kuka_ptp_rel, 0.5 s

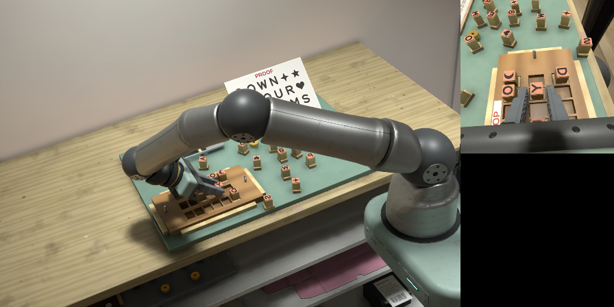R joints 16 60 -32 80 -3 83 -42, 377 -353 52, -74 0 -67, 0 100 0, 27. Torso joints 513. Base. Camera 726 836 1107, -25 -75 -61, -91 40 -12

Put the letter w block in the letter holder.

PTP_REL {A1 -0.37, A2 -5.33, A3 -0.74, A4 5.08, A5 -0.45, A6 -2.18, A7 -0.70}
GRIP(25.6)
